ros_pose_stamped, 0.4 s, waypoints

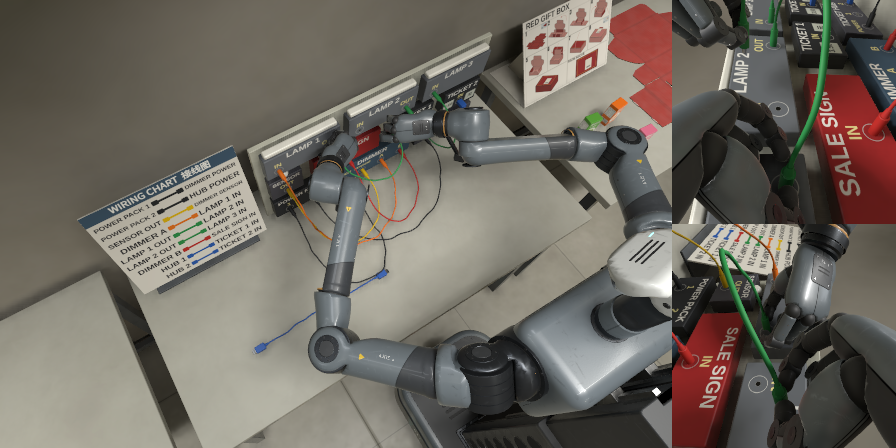R 690 15 299, 77 6 -64, 11 97 22, 0, tips 17 34 108, 25 56 109, 6 45 63, -14 43 56. L 741 154 257, 77 -1 -64, -16 97 -21, 12, tips 17 -26 108, 25 -64 110, 6 -44 68, -13 -40 61. Base. Camera 121 505 1279, 37 -22 -90, -50 -86 0
right_pose: {position: {x: 0.6904, y: 0.0146, z: 0.2988}, orientation: {x: 0.097, y: 0.899, z: 0.076, w: 0.420}}
right_gripper: {position: 0.0000}
right_thumb: {thumb_x: 0.0171, thumb_y: 0.0342, thumb_z: 0.1079}
right_index: {index_x: 0.0247, index_y: 0.0561, index_z: 0.1093}
right_middle: {middle_x: 0.0056, middle_y: 0.0452, middle_z: 0.0631}
right_ring: {ring_x: -0.0136, ring_y: 0.0428, ring_z: 0.0559}
left_pose: {position: {x: 0.7405, y: 0.1541, z: 0.2573}, orientation: {x: -0.116, y: 0.899, z: -0.062, w: 0.419}}
left_gripper: {position: 0.0120}
left_thumb: {thumb_x: 0.0172, thumb_y: -0.0256, thumb_z: 0.1085}
left_index: {index_x: 0.0255, index_y: -0.0637, index_z: 0.1095}
left_middle: {middle_x: 0.0056, middle_y: -0.0444, middle_z: 0.0684}
left_ring: {ring_x: -0.0132, ring_y: -0.0404, ring_z: 0.0613}
base: {forward: 0.0000, left: 0.0000, turn_left: 0.000}

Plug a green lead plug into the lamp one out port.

right_pose: {position: {x: 0.6902, y: 0.0151, z: 0.2988}, orientation: {x: 0.097, y: 0.899, z: 0.076, w: 0.420}}
right_thumb: {thumb_x: 0.0191, thumb_y: 0.0415, thumb_z: 0.1047}
right_index: {index_x: 0.0237, index_y: 0.0482, index_z: 0.1044}
right_middle: {middle_x: 0.0056, middle_y: 0.0452, middle_z: 0.0630}
right_ring: {ring_x: -0.0134, ring_y: 0.0426, ring_z: 0.0561}
left_pose: {position: {x: 0.7050, y: 0.1694, z: 0.2952}, orientation: {x: -0.117, y: 0.898, z: -0.061, w: 0.419}}
left_gripper: {position: 0.0091}
left_thumb: {thumb_x: 0.0171, thumb_y: -0.0276, thumb_z: 0.1074}
left_index: {index_x: 0.0255, index_y: -0.0639, index_z: 0.1085}
left_middle: {middle_x: 0.0056, middle_y: -0.0439, middle_z: 0.0749}
left_ring: {ring_x: -0.0131, ring_y: -0.0400, ring_z: 0.0669}
base: {forward: -0.0001, left: 0.0000, turn_left: 0.002}
